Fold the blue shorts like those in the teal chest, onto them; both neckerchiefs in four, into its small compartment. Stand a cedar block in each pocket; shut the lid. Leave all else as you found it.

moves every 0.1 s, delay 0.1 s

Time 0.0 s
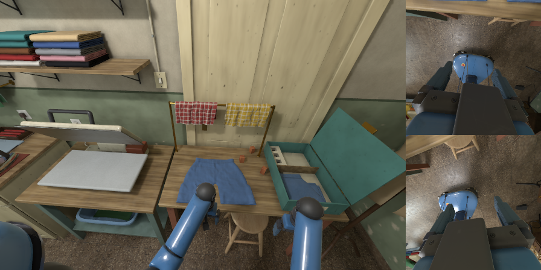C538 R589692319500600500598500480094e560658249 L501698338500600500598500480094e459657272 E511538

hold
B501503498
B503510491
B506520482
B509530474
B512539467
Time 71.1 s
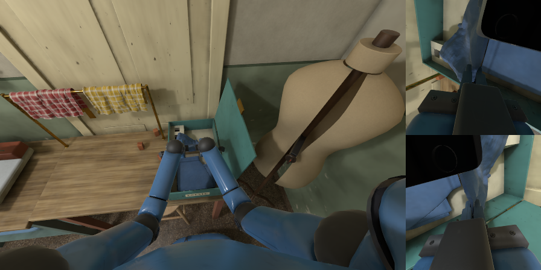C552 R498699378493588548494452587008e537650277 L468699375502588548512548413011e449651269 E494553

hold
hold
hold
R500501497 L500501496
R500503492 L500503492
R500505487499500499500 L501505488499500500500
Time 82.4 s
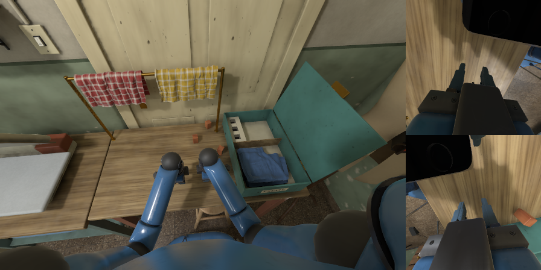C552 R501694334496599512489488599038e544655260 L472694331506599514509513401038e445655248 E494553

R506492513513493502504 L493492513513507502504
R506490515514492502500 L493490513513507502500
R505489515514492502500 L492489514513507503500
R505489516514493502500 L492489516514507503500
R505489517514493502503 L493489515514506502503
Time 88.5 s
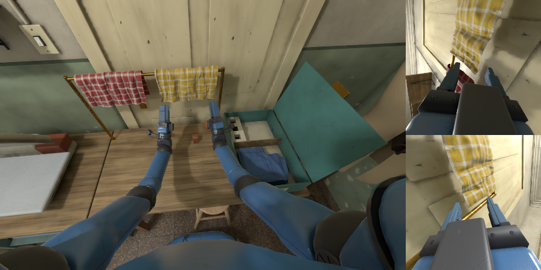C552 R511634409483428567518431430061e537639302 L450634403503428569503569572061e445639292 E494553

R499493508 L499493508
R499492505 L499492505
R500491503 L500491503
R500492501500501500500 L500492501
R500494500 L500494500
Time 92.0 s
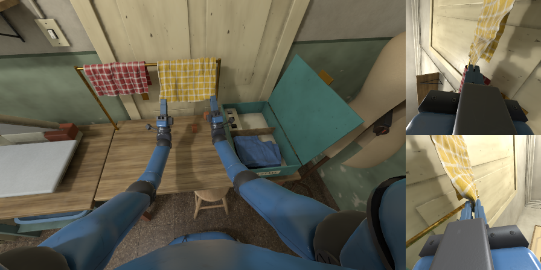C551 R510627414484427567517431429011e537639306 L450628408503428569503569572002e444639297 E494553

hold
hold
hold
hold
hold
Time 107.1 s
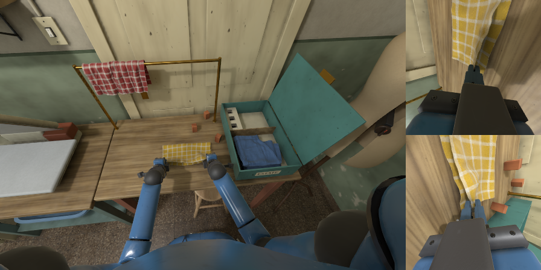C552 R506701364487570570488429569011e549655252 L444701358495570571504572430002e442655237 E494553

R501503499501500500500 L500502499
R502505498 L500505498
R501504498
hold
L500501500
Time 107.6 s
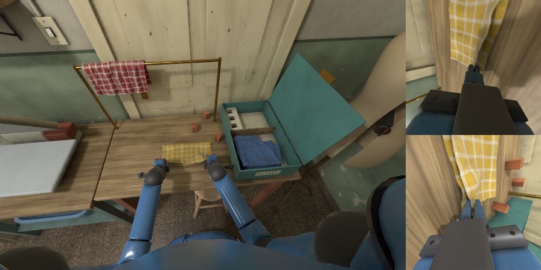C552 R506703364487570571488428568011e550655251 L443703358495570571504572430002e442655237 E494553

hold
hold
R500500500500500500513 L500499500500500500520
hold
hold
hold
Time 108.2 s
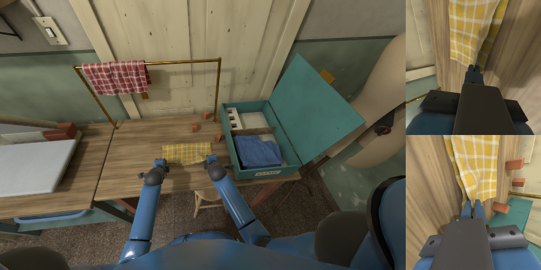C552 R506703364487570571488428568020e550655251 L443703358495570571504571430002e442655237 E494553

hold
hold
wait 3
R500499498 L500500497
R501499495 L500499495
R501498492 L501498492
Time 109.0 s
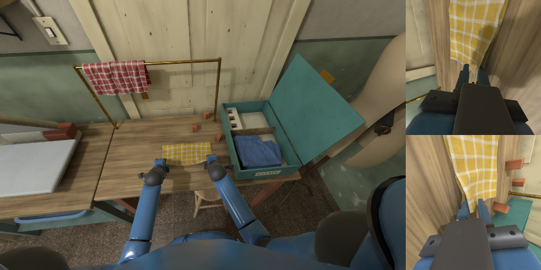C552 R507703363487570571488428569024e550655250 L443703357495570571504572430022e442655235 E494553

R501497490 L502498490
R501496490 L501496489501500500500
R501495489 L501495489
R501494489 L501494488499500500500
R501492489499500499500 L502492488
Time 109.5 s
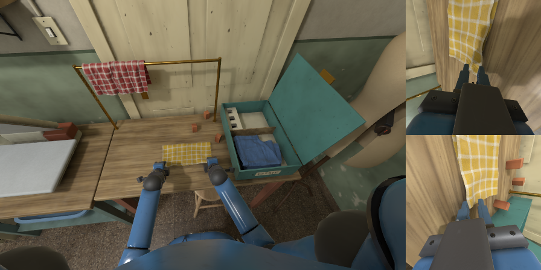C552 R507701358487570571488428568024e553655246 L444701352495570572504572431022e442655230 E494553

R501487488497499499500 L502488488498500500500
R501484488497499499500 L501484489497500500500
R501485490497500500500 L501485490497500500500
R501489493498500500500 L501488493
R500494496 L500494496499500500500
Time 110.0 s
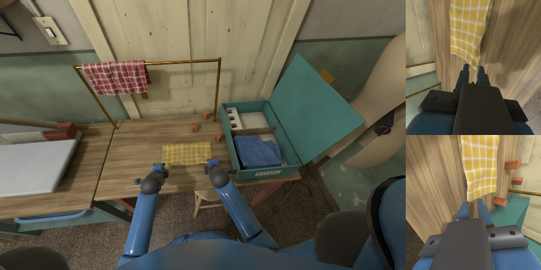C552 R508694352487573567487431572024e554655243 L445694346495573569504569428022e441654226 E494553

R500498499 L500498499
hold
hold
R498498501498503501500 L498498500
R496496502496506503505 L496496500500500500504
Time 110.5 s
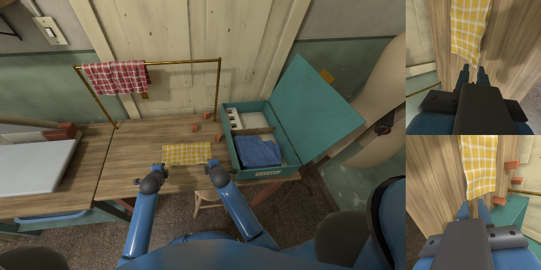C552 R508693351488573567487432572024e554655243 L445693345495573568504568427022e442654225 E494553

R494495504494510504500 L494495501
R493495504493512505508 L493493501500500500507
R492495505492513506500 L492492501
R491495505491513506509 L492492501500500499509
R491495506492513506500 L492493501
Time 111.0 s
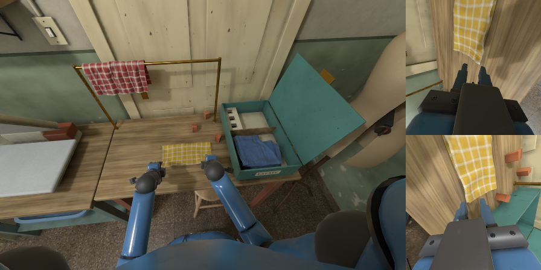C552 R504690354494580559509441581035e549655253 L441690345496573568504568427032e443654226 E494553

R491496506492513506503 L492493501
R491497505492513506500 L493492501
R490497505491514506503 L493492501500500500505
R490497506491514506500 L493493501
R490498507492513506503 L493493501
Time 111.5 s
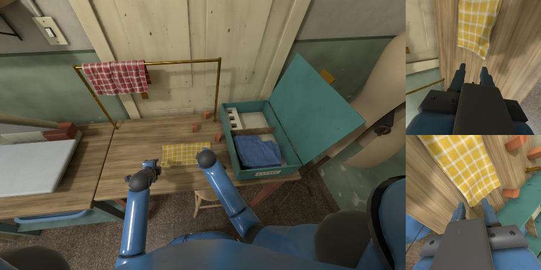C552 R499688357498588547536457583041e541654265 L437686346496573568505568427037e443654227 E494553

R490499506492513506500 L492493501
R490499506492513506503 L493492502500500500505
R490499506492513505500 L493492502
R490500507493514504503 L493493502501499501500
R490501507494515504500 L493493502503498501500
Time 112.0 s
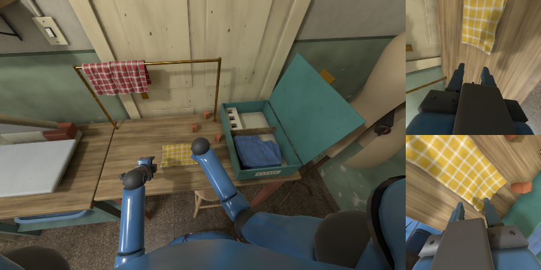C552 R493688360498594533561474575050e534651276 L433682347496573568505568427042e444655229 E494553

R489501506494515503503 L493492502503498500504
R488501507494515502500 L493492502503498500500
R488502507494515502503 L493493503503498500500
R488504507494515502500 L493493503502498500500
R488504508494515502503 L493492503503497501504
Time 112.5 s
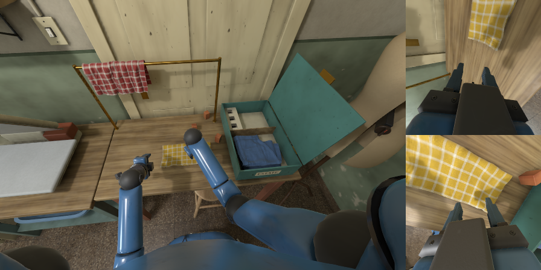C552 R487689364502597522581486557056e527645286 L429678348493569572507572431046e444655229 E494553

R488504508493515502500 L494492503503497501500
R488505508493515503503 L494493503503498500500
R488506508494516503500 L493493504503498500500
R487507508494515502503 L493493504503498501504
R487507509494515502500 L494492504503498501500
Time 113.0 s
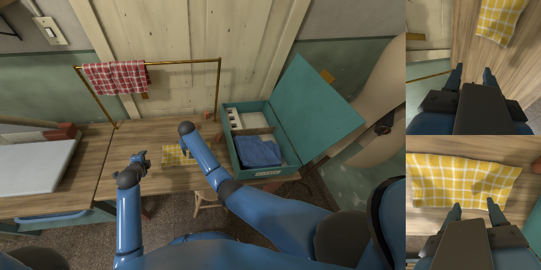C552 R480693369502600509595495531065e521637297 L425674350489565575510576436054e444655230 E494553

R487507508494515502500 L494493504502498500500
R489506507496512502500 L495495503502498500500
R492504505497508502500 L497496502
R497502502498504501500
hold
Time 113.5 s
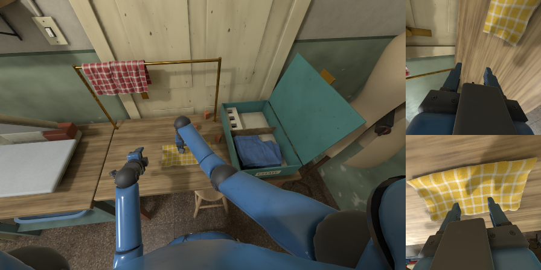C552 R474696373500600500600500510065e516629305 L423671352487562577511578439054e444655231 E494553

hold
hold
L499500500
hold
hold
R500499499
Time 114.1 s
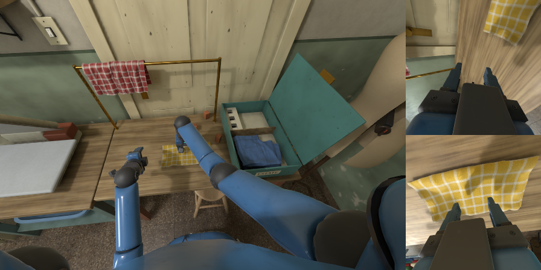C552 R474696373500600500600500510065e516629305 L423671352487562577511578439054e444655231 E494553

hold
hold
hold
R500505500503500500500
R500510500506500501500
R500514499509500501500
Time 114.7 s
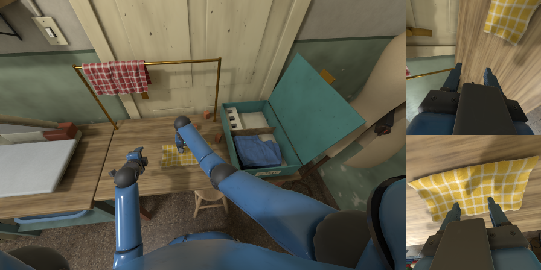C552 R474697372500600503600500510065e517631303 L423671352487562577511578439054e444655231 E494553

R500516499510500501500
R500515499507500501500
R500512500
R500509501
R500506500
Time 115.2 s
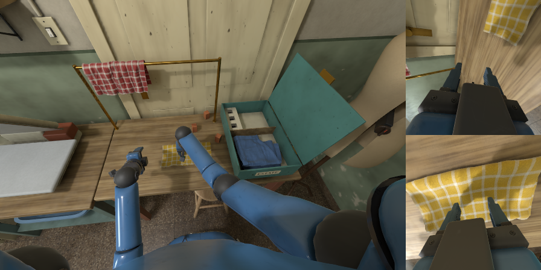C552 R474705372498599514600500510065e519636298 L423671352487562577511578439054e444655231 E494553

R500502500
hold
hold
R500500500
R500502500
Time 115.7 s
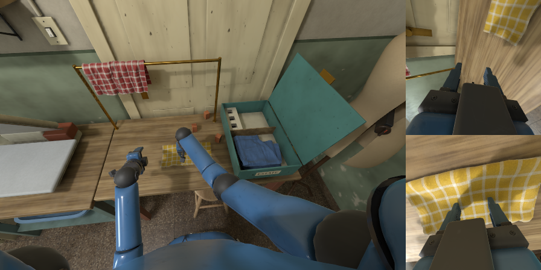C552 R474706372498599514600500510065e519636298 L423671352487562577511578439054e444655231 E494553

R500503501
R500503501
R500503501
R500503500
R500504500
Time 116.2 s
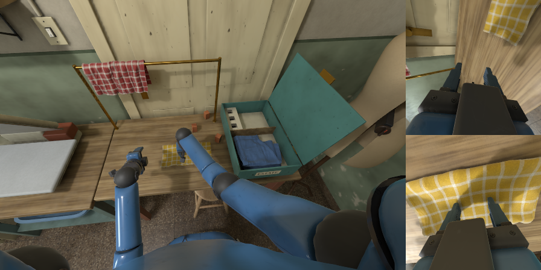C552 R474707373499599514600500510065e518635299 L423671352487562577511578439054e444655231 E494553

hold
R500503500500500500490 L500500501
R500503500500500500490
R500503500500500500490
hold
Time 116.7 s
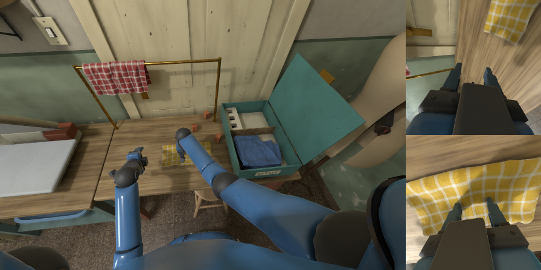C552 R474707373499599514600500510055e518635299 L423671352487562577511578439054e444655231 E494553

R501504499500500500503
hold
R501504499500500500494
hold
R501504500500500500493
R501504500500500500490
hold
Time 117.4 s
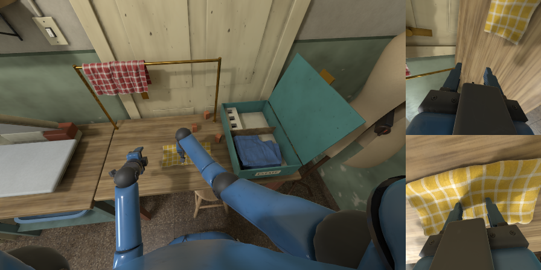C552 R474707373499599514600500510048e518635299 L423671352487562577511578439054e444655231 E494553

R500504499500500500503
R500504499500500500494
hold
R501504499500500500490
R501504499500500500490
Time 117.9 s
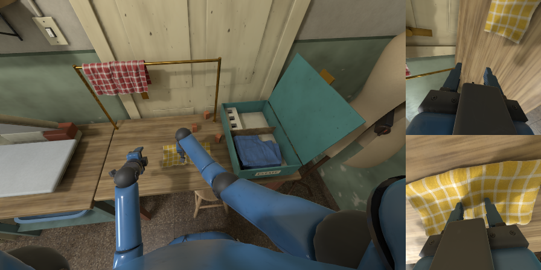C552 R474707373498599515600500510043e518635299 L423671352487562577511578439054e444655231 E494553

hold
R501504499500500500503
R501504499499500500494
hold
R501504499500500500490
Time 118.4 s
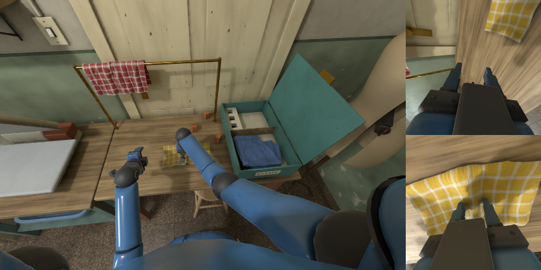C552 R474707373498599514600500510044e518635299 L423671352487562577511578439054e444655231 E494553

R501504499500500500490
R501504499500500500490
hold
R500503499500500500493
hold
R501504499
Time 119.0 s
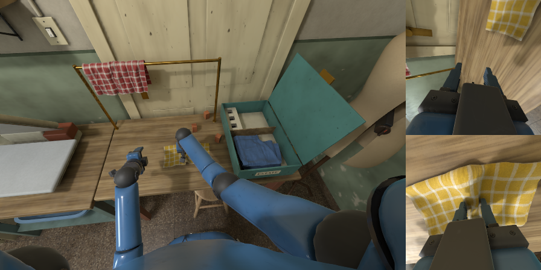C552 R474707373498599514600500510034e518635299 L423671352487562577511578439054e444655231 E494553

R501504499500500500504
hold
hold
R501503499499500500493
hold
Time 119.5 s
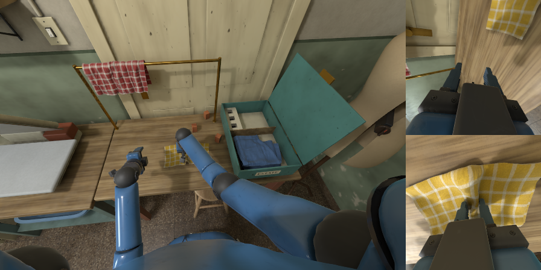C552 R474707373498599514600500510028e518635299 L423671352487562577511578439054e444655231 E494553

R500504499500500500492
hold
R501504499500500500492
hold
hold
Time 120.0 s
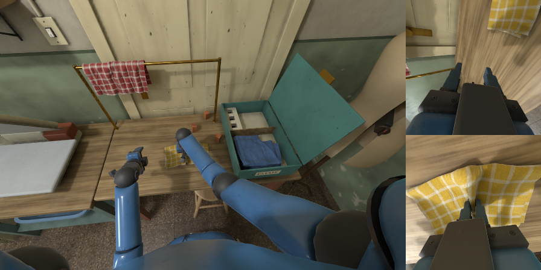C552 R474707373498599514600500510014e518635299 L423671352487562577511578439054e444655231 E494553

hold
R500504499500500500494
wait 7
R500503499
hold
R500504499
hold
hold
hold
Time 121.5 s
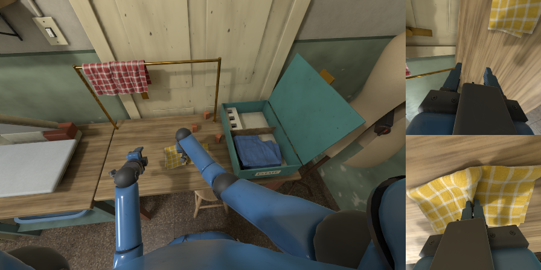C552 R474707373498599515600500510008e518635299 L423671352487562577511578439054e444655231 E494553

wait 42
R500501499
hold
R500502499500500500495
hold
hold
hold
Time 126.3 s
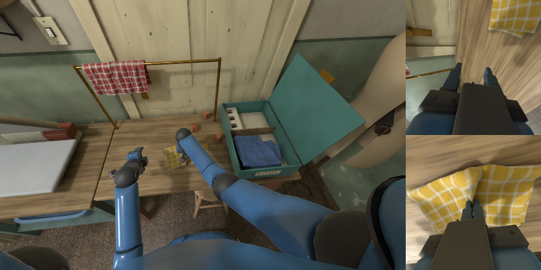C552 R474707373498599515600500510003e518635298 L423671352487562577511578439054e444655231 E494553

hold
hold
hold
R501499499
R501497499
R500493500499500500500
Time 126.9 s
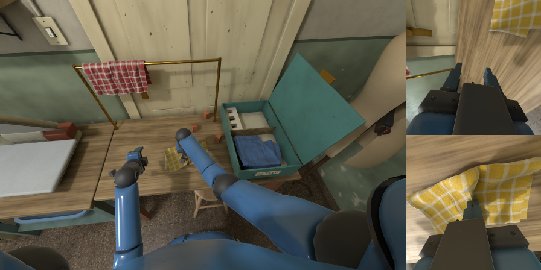C552 R474707372498599515600500510003e519636298 L423671352487562577511578439054e444655231 E494553

R500489499
R500486499
R500486499
R500484499
R500483499
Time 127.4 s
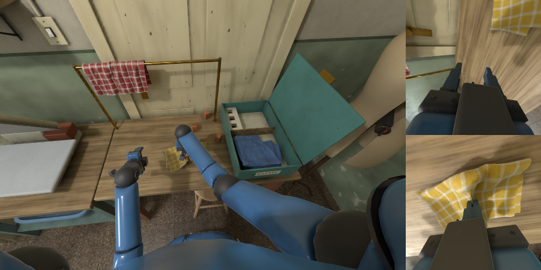C552 R474699372498599514600500510003e519636297 L423671352487562577511578439054e444655231 E494553

R500481499
R500480499
R500479499
R500478499
R500477499
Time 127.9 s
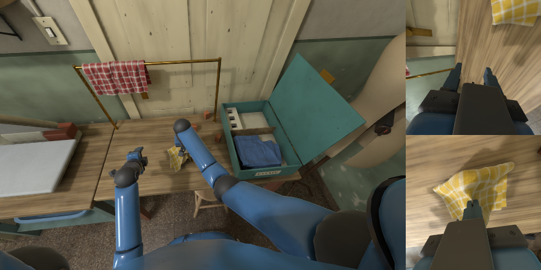C552 R474688371498599514600500510003e519637297 L423671352487562577511578439054e444655231 E494553

R500476500
R500476500
R500475500
R500474501
R500473501
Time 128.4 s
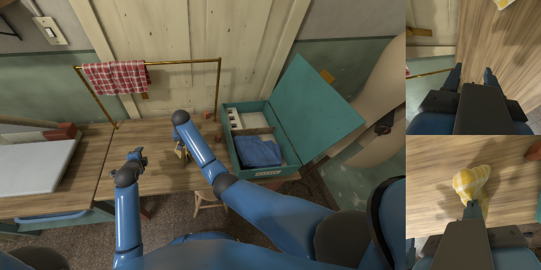C552 R474674371498599514600500510003e518635299 L423671352487562577511578439054e444655231 E494553

R500473501
R499473501
R500478501
R500483501
R500492500
